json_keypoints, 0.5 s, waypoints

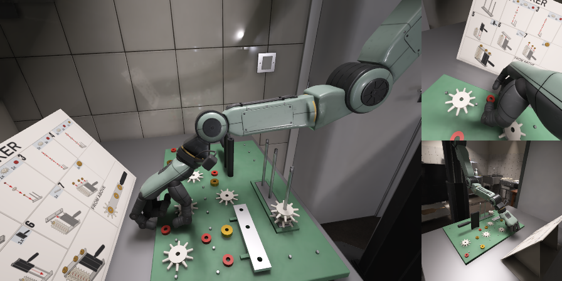R 753 164 33, -2 29 -96, 100 8 0, 22, tips 22 27 129, 22 84 131, 8 52 89, -13 48 80. Base. Camera 631 481 422, 2 -89 -46, -100 0 -4
{"arm": {"points": [756.1, 128.9, 147.4, 732.4, 162.3, 32.7, 774.1, 165.7, 32.7], "thumb": [22.4, 27.4, 129.1], "index": [22.4, 84.4, 130.7], "middle": [8.2, 52.3, 89.3], "ring": [-13.4, 48.0, 80.0]}, "base": [0.0, 0.0, 0.000]}

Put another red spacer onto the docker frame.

{"arm": {"points": [755.5, 129.2, 130.0, 734.4, 162.8, 15.3, 770.7, 165.7, 15.2], "thumb": [22.5, 30.6, 128.5], "index": [22.8, 80.8, 130.5], "middle": [8.3, 52.3, 89.4], "ring": [-13.4, 49.0, 80.0]}, "base": [0.1, 0.0, 0.000]}
